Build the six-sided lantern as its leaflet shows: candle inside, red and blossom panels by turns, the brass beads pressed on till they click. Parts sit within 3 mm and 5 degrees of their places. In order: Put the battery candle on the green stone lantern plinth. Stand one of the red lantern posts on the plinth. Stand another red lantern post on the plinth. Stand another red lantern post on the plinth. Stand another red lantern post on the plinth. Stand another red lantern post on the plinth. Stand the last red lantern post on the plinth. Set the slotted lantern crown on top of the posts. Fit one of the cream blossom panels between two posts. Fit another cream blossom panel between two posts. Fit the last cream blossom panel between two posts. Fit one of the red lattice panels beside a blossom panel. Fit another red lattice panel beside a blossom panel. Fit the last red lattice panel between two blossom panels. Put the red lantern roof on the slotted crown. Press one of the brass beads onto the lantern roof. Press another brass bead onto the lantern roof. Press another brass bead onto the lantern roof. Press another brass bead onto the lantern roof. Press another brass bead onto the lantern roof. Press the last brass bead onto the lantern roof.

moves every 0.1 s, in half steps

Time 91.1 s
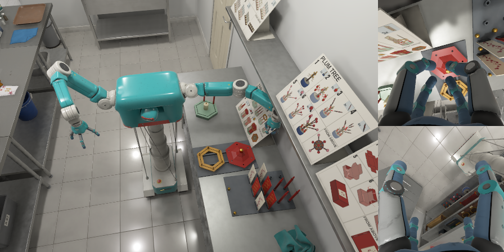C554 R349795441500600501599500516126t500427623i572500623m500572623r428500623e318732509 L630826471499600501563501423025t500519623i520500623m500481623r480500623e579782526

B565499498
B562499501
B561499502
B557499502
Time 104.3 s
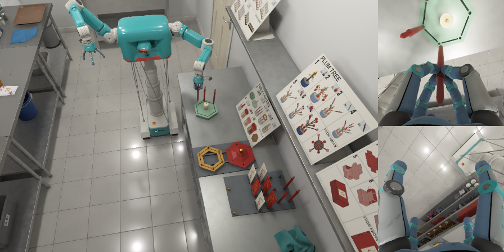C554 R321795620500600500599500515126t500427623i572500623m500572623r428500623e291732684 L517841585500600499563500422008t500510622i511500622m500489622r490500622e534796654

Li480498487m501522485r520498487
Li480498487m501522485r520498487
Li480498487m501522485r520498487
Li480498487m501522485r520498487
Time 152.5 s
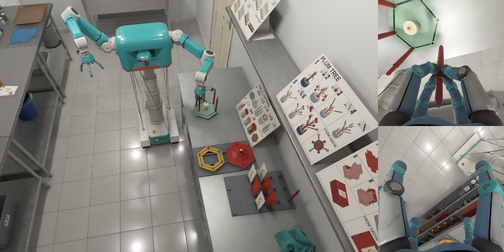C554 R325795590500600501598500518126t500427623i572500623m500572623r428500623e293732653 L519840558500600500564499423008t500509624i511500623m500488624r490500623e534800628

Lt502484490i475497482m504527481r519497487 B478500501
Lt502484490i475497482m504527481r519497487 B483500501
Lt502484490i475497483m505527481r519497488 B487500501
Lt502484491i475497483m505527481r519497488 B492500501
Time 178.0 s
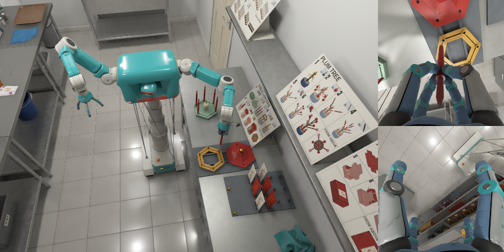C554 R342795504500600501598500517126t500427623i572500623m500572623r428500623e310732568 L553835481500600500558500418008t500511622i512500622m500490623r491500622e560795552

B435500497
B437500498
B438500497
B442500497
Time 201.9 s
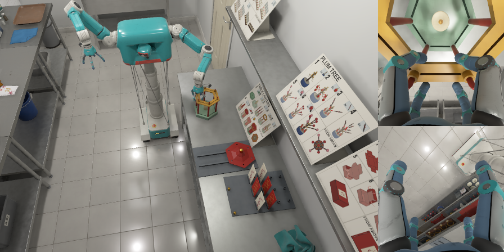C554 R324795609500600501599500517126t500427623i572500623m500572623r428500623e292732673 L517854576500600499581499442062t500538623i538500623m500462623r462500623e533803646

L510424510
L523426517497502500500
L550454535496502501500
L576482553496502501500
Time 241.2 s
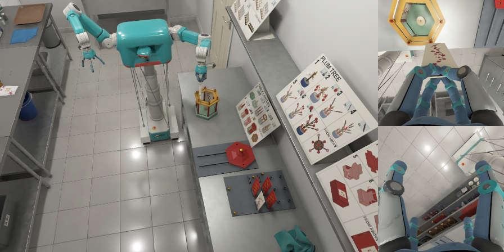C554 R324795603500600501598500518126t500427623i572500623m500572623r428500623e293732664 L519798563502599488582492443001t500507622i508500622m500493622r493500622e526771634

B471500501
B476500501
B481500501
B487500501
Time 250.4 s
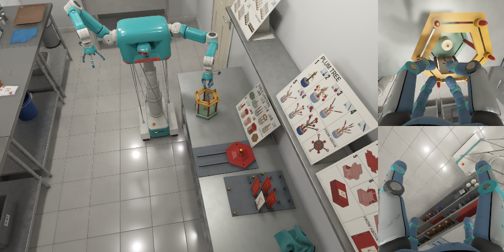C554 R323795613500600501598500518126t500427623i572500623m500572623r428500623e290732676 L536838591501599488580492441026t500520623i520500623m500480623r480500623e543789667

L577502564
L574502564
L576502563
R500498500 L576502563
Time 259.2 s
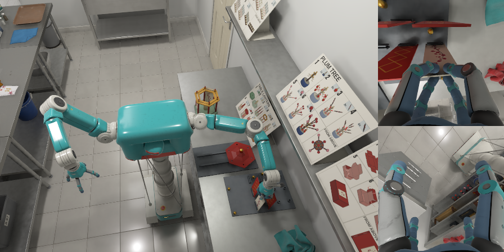C554 R362795380500600501599500516126t500427623i572500623m500572623r428500623e331732444 L608854377502599488579491440013t500513623i512500623m500487623r487500623e592790454

Lt500496500i496500500m500505500r505500500
Lt500496500i495500500m500505500r505500500
Lt500496500i495500500m500505500r505500500
Li500500499m500502500r501500500
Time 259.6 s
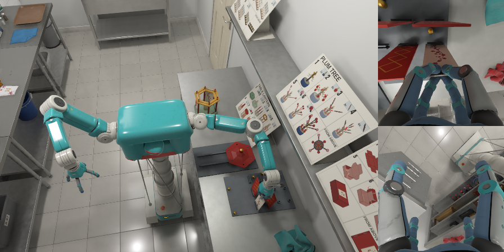C554 R362795380500600501599500516126t500427623i572500623m500572623r428500623e331732444 L608854377502599488579491440007t500510623i510500624m500490624r490500624e592790454

L501498502t500492496i487500492m500513492r514500492
Lt500484489i475500481m500525481r526500481
Lt500478483i468500473m500532472r533500471
Lm500530474r531500473
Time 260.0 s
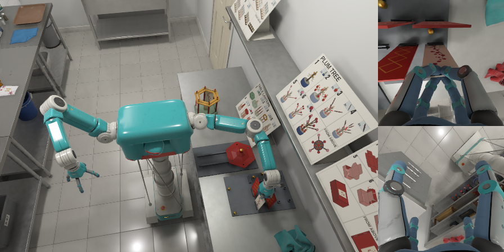C554 R362795380500600501599500516126t500427623i572500623m500572623r428500623e331732444 L608854377502599488579491440001t500507622i508500622m500493622r493500622e592790454

L498480501t500481486i470500475
L499450498500502500500
L492430493502510499500
L483428485502524499500
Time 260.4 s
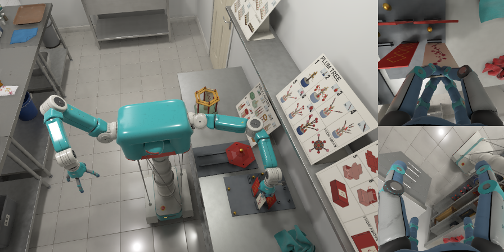C554 R362795380500600501599500516126t500427623i572500623m500572623r428500623e331732444 L607844376501599488576492435001t500507621i508500622m500493622r493500622e592787453

L476430478502534499500
L473432475502536499500
L473434475502536499500
L473434475500536500500
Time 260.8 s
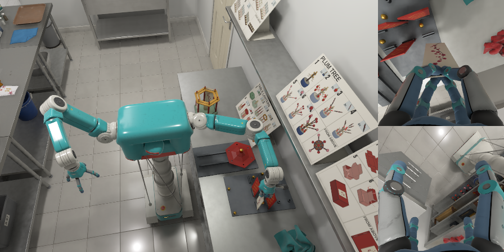C554 R362795380500600501599500516126t500427623i572500623m500572623r428500623e331732444 L602831371499599489558492419001t500507621i508500622m500493622r493500622e590784448

L472434473501536502500
L471436475501536502500
L466438476500536500500
L463438475500534500500
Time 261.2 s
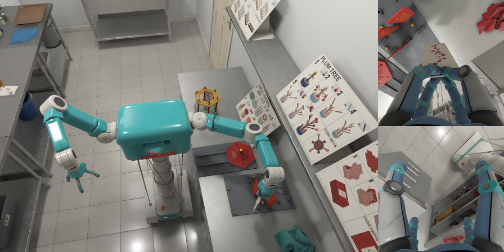C554 R362795380500600501599500516126t500427623i572500623m500572623r428500623e331732444 L594816364495599491530493405001t500507621i508500622m500493622r493500622e587781439

L462440474500534500500
L461440472498536501500
L462442474498536501500
L465446477498532501500
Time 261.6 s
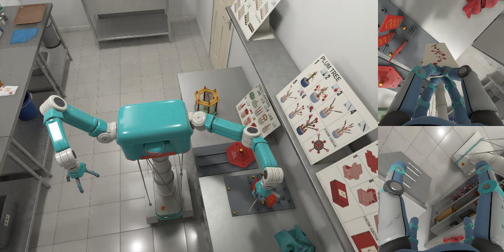C554 R362795380500600501599500516126t500427623i572500623m500572623r428500623e331732444 L586803358492599492504492400001t500507621i508500622m500493622r493500622e582777430

L470454480500528500500e473468468
L476462485500522500500e477470477
L486474491498514501500e486482488
hold
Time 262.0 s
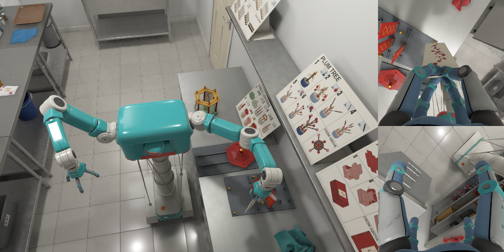C554 R362795380500600501599500516126t500427623i572500623m500572623r428500623e331732444 L581797355490599493490492401001t500507621i508500622m500493622r493500622e577771425

hold
hold
L498496501
B499500500
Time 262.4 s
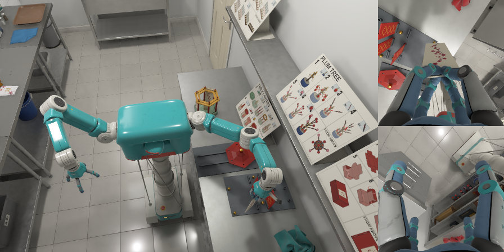C554 R362795380500600501599500516126t500427623i572500623m500572623r428500623e331732444 L581797355490599493490492401001t500507621i508500622m500493622r493500622e577771425

B495500500
B489500500
B484500500
B479500500
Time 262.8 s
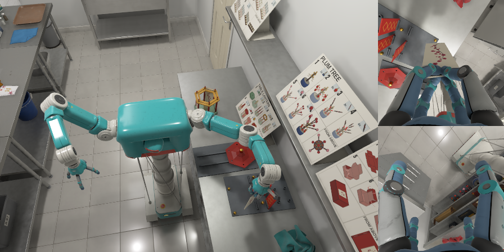C554 R361795386500600501599500516126t500427623i572500623m500572623r428500623e330732449 L580797361490599493490492401001t500507621i508500622m500493622r493500622e576771429

B473500500
B468500500
B463500500
B458500499
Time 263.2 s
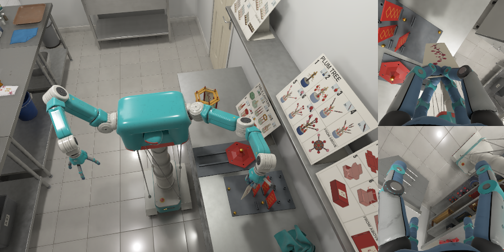C554 R359795398500600501599500516126t500427623i572500623m500572623r428500623e328732463 L578797373490599493490492401001t500507621i508500622m500493622r493500622e574771443

B454500499
B450500499
B445500499
B442500499
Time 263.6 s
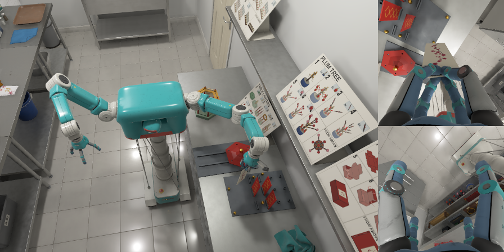C554 R356795420500600501599500516126t500427623i572500623m500572623r428500623e324732484 L575797395490599493490492401001t500507621i508500622m500493622r493500622e570771465

B439500499
B436500499
B433500499
B432500498
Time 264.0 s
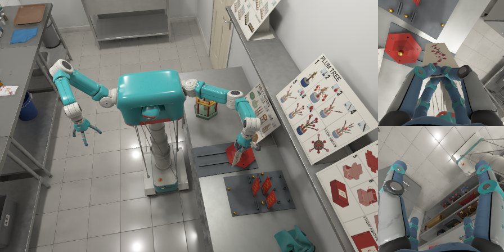C554 R350795452500600501599500516126t500427623i572500623m500572623r428500623e320732512 L570797427490599493490492401001t500507621i508500622m500493622r493500622e566771492

B429501498
B429501498
B427500500
B428500501
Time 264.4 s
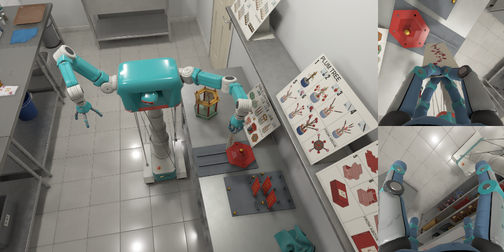C554 R345795484500600501599500516126t500427623i572500623m500572623r428500623e315732544 L564797458490599493490492401001t500507621i508500622m500493622r493500622e560771523

B427500500
B427500500
B428500500
B431500500
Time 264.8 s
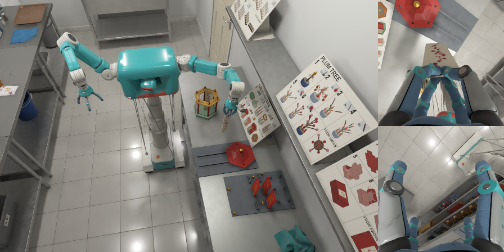C554 R340795516500600501599500516126t500427623i572500623m500572623r428500623e310732576 L559797490490599493490492401001t500507621i508500622m500493622r493500622e555771555

B432500500
B433500500
B437500500
B439500500
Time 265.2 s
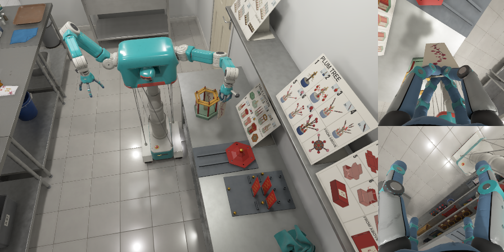C554 R335795544500600501599500516126t500427623i572500623m500572623r428500623e305732605 L554797518490599493490492401001t500507621i508500622m500493622r493500622e551771584

B443500499
B446500499
B450500499
B455500499
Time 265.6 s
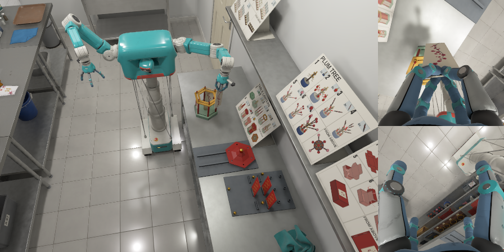C554 R332795567500600500599500516126t500427623i572500623m500572623r428500623e301732629 L551797541490599493490492401001t500507621i508500622m500493622r493500622e547771608

L500498500i470499475m501530475r531499473 B460500499
B464500499
B469500499
Li470499475m501530475r531499473 B475500499
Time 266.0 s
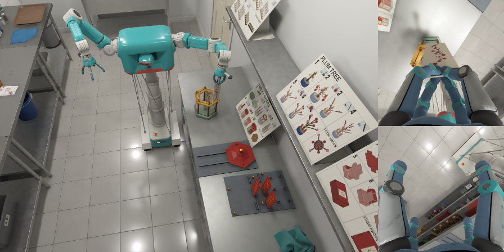C554 R329795582500600501599500516126t500427623i572500623m500572623r428500623e299732645 L548797556490599493490492401001t500507621i508500622m500493622r493500622e544771624

Li470499475m501530475r531499473 B481500499
Li470499475m501530475r531499473 B486500499
Li470499475m501530475r531499473 B491500499
Li470499475m501530475r531499473
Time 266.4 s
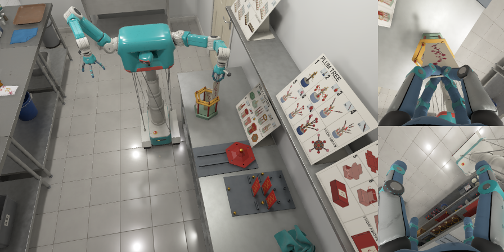C554 R328795587500600501599500516126t500427623i572500623m500572623r428500623e298732651 L547797561490599493489492401001t500507621i508500622m500493622r493500622e543771630

Li470499475m501530475r531499473
Li470499475m501530475r531499473
Li470499475m501530475r531499473
Li470499475m501530475r531499473
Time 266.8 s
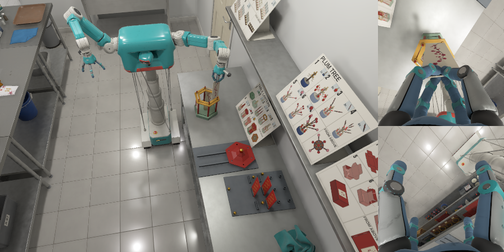C554 R328795587500600501599500515126t500427623i572500623m500572623r428500623e298732652 L547797560490599493489492401001t500507621i508500622m500493622r493500622e543771630

Li470499475m501530475r531499473
Li470499475m501530475r531499473
Li470499475m501530475r531499473
Li470499475m501530475r531499473
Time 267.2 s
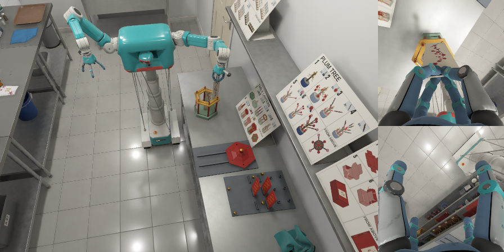C554 R328795587500600501599500515126t500427623i572500623m500572623r428500623e298732652 L547797560490599493489492401001t500507621i508500622m500493622r493500622e543771630

Li470499475m502530475r531499473
L498500504i470499475m502530475r531499473
L499518511501500502500i470499475m502530475r531499473
L497538520502498503500i470499476m502530475r531499473
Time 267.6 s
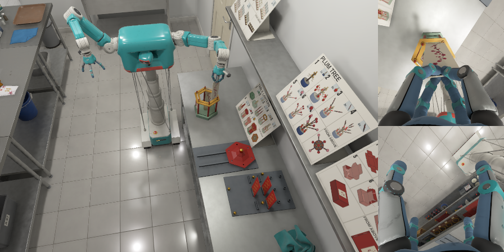C554 R328795587500600501599500515126t500427623i572500623m500572623r428500623e298732652 L547799561489599493489492401001t500507621i508500622m500493622r493500622e544772631

L497548520i470499476m502530475r531499473
L498548517501498502500i470499476m502530475r531499473
L497538510i470499475m502530475r531499473
L498526504i470499475m502530475r531499473
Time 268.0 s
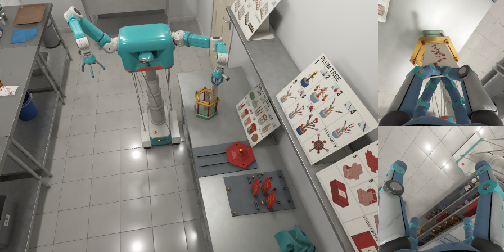C554 R328795587500600501599500515126t500427623i572500623m500572623r428500623e298732652 L546809565488599494491493401001t500507621i508500622m500493622r493500622e549777636

L498514501i470499475m502530475r531499473
L501502502i470499476m502530475r531499473
Li470499476m502530475r531499473
Lt501482486i470499476m502530475r531499473
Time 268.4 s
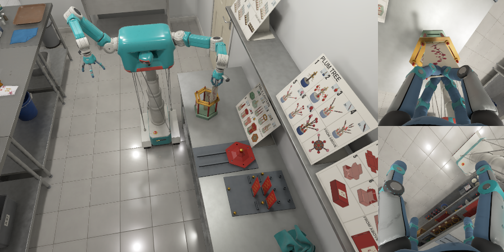C554 R328795587500600501599500515126t500427623i572500623m500572623r428500623e298732652 L546811565488599494491493401001t500507621i508500622m500493622r493500622e549778637

Lt501482486i470499475m502530475r531499473
Lt501482486i470499475m502530475r531499473
L501498502i471498476m502530475r531499473
L501502502t501482487i471498476m502529475r531499473
L501504502t501482487i471498476m502530475r531499473
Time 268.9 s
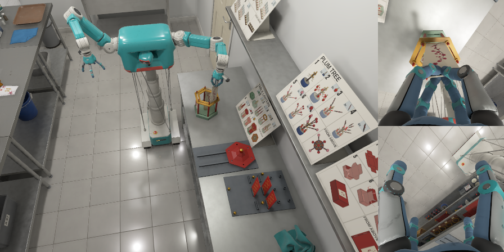C554 R328795587500600501599500515126t500427623i572500623m500572623r428500623e298732652 L547812564488599494491493401001t500507621i508500622m500493622r493500622e549778637

L501506502t501482487i470498476m502530475r531499473
L501508502t501482487i470498476m502530475r531499473
L500498503t501482487i471498476m502529475r531498473
L500496503t501482487i471498476m502529475r531498473
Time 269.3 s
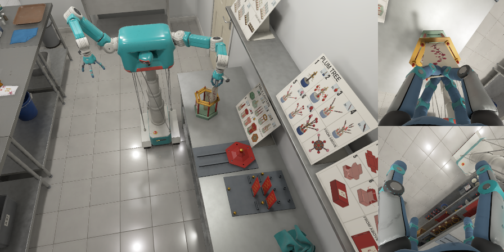C554 R328795587500600501599500515126t500427623i572500623m500572623r428500623e298732652 L547813565488599494491493401001t500507621i508500622m500493622r493500622e549779637

Lt501482487i470498476m502530475r531498473
Lt501482487i470498476m502530475r531498473
Lt501482487i470498476m502530475r531498473
Lt501482487i470498475m502530475r531498473
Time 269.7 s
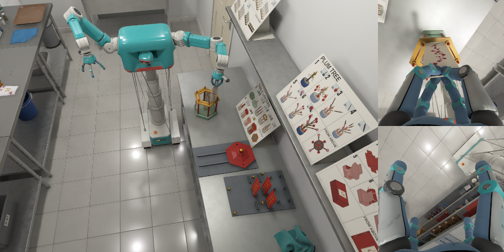C554 R328795587500600501599500515126t500427623i572500623m500572623r428500623e298732652 L547812565488599494491493401001t500507621i508500622m500493622r493500622e549779637

Lt501482487i470498475m502530475r531498473
L500494500t501482487i470498475m502530475r531498473
L500490500t501482487i470498475m502530475r531498473
Lt501482487i470498475m502530475r531498473
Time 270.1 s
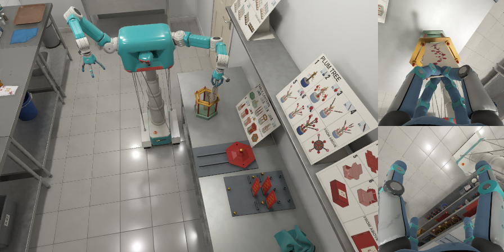C554 R328795587500600501599500515126t500427623i572500623m500572623r428500623e298732652 L547812564488599494491493401001t500507621i508500622m500493622r493500622e549778637

L500494503t501482487i470498475m502530475r531498473
L500496503t501482487i470498475m502530475r531498473
Lt501482487i470498475m502530475r531498473
Lt501482487i470498475m502530475r531498473
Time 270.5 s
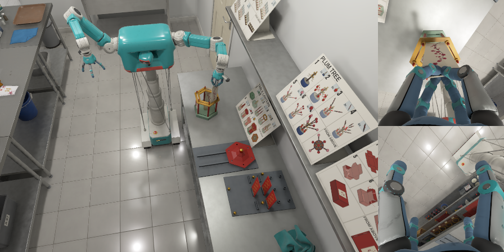C554 R328795587500600501599500515126t500427623i572500623m500572623r428500623e298732652 L547811565488599494491493401001t500507621i508500622m500493622r493500622e549778637

L498498501t501482487i470498475m502530475r531498473
L497498502t501482487i470498475m502530475r531498473
L497500502t501482487i470498475m502530475r531498473
L500502503t501482487i470498475m502530475r531498473
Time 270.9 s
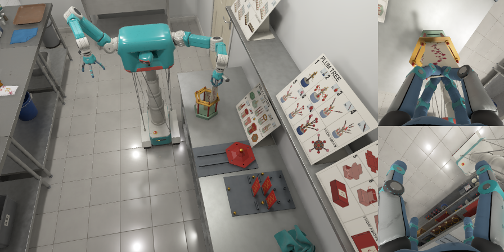C554 R328795587500600501599500515126t500427623i572500623m500572623r428500623e298732652 L546812565488599494491493401001t500507621i508500622m500493622r493500622e549778637

L501506502t501482487i470498475m502530475r531498473
L501508502t501482487i470498475m502530475r531498473
L500498503i470498476m502530475r531498473
Li470498476m502530475r531498473
